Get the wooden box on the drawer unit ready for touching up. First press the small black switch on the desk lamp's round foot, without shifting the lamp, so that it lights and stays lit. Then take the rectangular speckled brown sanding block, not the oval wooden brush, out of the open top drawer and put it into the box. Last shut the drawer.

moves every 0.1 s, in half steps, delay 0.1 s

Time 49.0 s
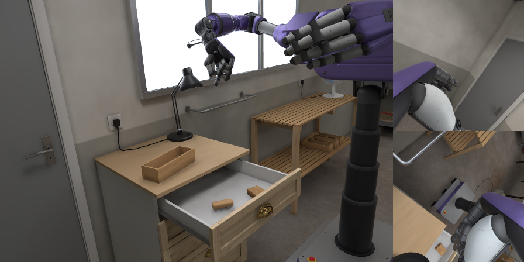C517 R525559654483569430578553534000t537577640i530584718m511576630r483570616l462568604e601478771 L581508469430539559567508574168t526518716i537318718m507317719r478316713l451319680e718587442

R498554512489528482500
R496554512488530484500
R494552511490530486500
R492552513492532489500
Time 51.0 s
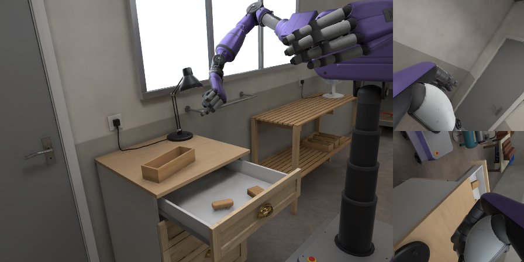C517 R503605674429569485552537423000t537577640i530584718m511576630r483570616l462568604e609465770 L581508469430539559567508574168t526518716i537318718m507317719r478316713l451319680e718587442

R473520516506518499500e415468449
R474518514506516501500
R474518514506516501500
R474518512504514501500
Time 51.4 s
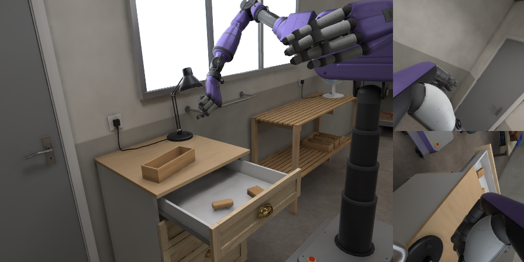C517 R496610679429570499541540418000t537577640i530584718m511576630r483570616l462568604e598457761 L581508469430539559567508574168t526518716i537318718m507317719r478316713l451319680e718587442

R472520510504514501500
R470522510504514501500
R471522508504512499500
R471522508504512501500
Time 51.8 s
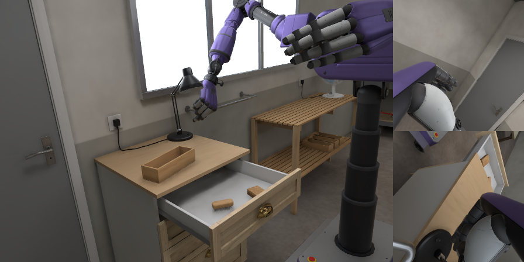C517 R490616682431571511531543415000t537577640i530584718m511576630r483570616l462568604e585451751 L581508469430539559567508574168t526518716i537318718m507317719r478316713l451319680e718587442

R469524507502512502500
R469528507502512502500
R467528507502512502500
R469526505502510500500e428516441
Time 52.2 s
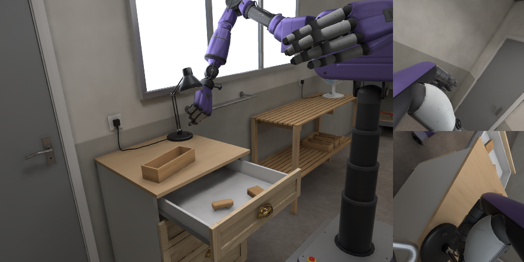C517 R482622685432571521521546414000t537577640i530584718m511576630r483570616l462568604e572449740 L581508469430539559567508574168t526518716i537318718m507317719r478316713l451319680e718587442

R475522502502508502500e439520450
R488510502e457516465
Re475512480
R502494498498498502500
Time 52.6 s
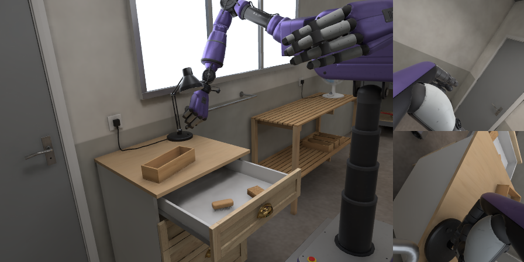C517 R477627686434570526516548414000t537577640i530584718m511576630r483570616l462568604e563451732 L580508469430539559567508574168t526518716i537318718m507317719r478316713l451319680e718587442

R502496500
hold
hold
hold
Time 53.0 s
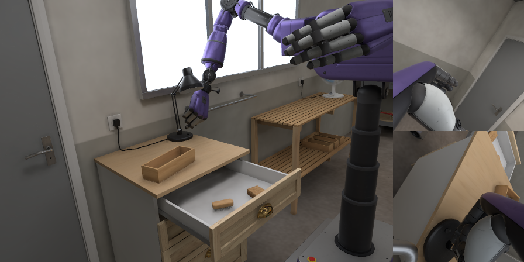C517 R477627685433570525516547413000t537577640i530584718m511576630r483570616l462568604e564451733 L580508469430539559567508574168t526518716i537318718m507317719r478316713l451319680e718587442

R503494507
R503492509
hold
hold
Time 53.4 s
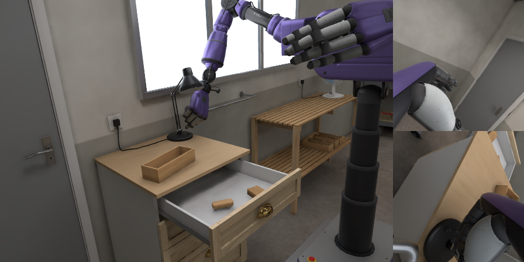C517 R478626685433570525516547413000t537577640i530584718m511576630r483570616l462568604e565451734 L581508469430539559567508574168t526518716i537318718m507317719r478316713l451319680e718587442

hold
hold
R504512501
R507528497
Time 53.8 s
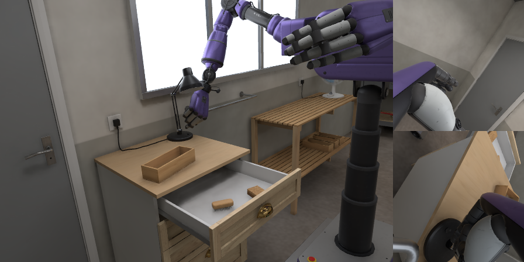C517 R477627685433570525516547413000t537577640i530584718m511576630r483570616l462568604e565451734 L581508469430539559567508574168t526518716i537318718m507317719r478316713l451319680e718587442

R506532499
R504526501
R504522503
R504520503
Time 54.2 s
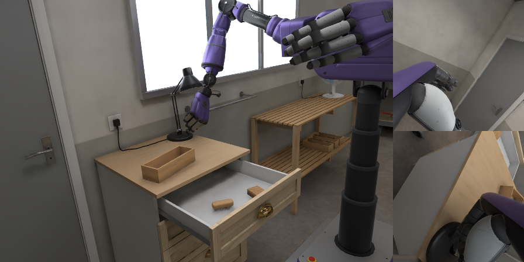C517 R478634684433570526516547413000t537577640i530584718m511576630r483570616l462568604e560455732 L580508469430539559567507574168t526518716i537318718m507317719r478316713l451319680e718587442

R503512505
hold
Ri499506502
Ri499507502
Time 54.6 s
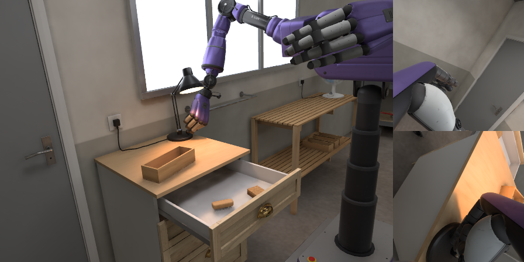C517 R478635684433569526516547413000t537577640i531579716m511576630r483570616l462568604e559458733 L581508469430539559567508574168t526518716i537318718m507317719r478316713l451319680e718587442

R507504507
R510486503i499508503
R514462498i499508503
R518444472497500508500i499506502
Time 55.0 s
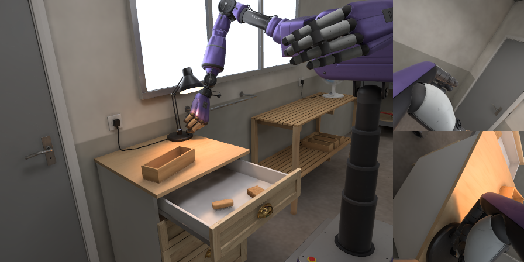C517 R479633684433570525516547413000t537577640i530585718m511576630r483570616l462568604e560457733 L580508469430539559567508574168t526518716i537318718m507317719r478316713l451319680e718587442

R520440446494500515500i500499500
R525456425493500521500i500497499
R525472413492500527500i500496499
R530490405488498527500
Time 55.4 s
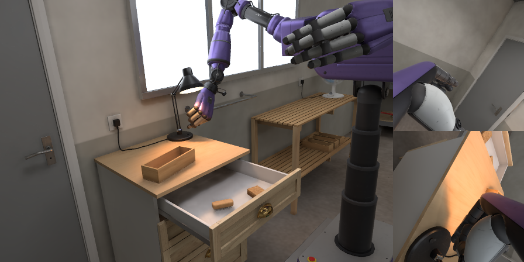C517 R482622670425562522510544411000t537577640i530584718m511576630r483570616l462568604e563450731 L581508469430539559567508574168t526518716i537318718m507317719r478316713l451319680e718587442

R535498404486496526500
R537504404484494526500
R538508407484494524500
R535510412485496520500
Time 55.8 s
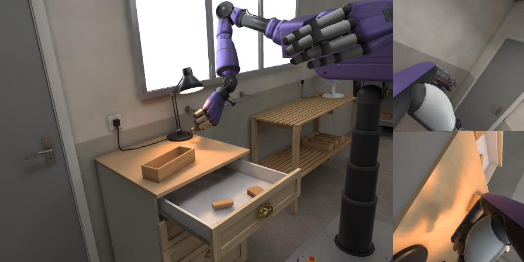C517 R488621648414549517503536407000t537577640i530584718m511576630r483570616l462568604e556464732 L581508469430539559567508574168t526518716i537318718m507317719r478316713l451319680e718587442

R532508422485496518500
R531506430484496514500
R531504440486496512500e503634533
R529504444488496510500
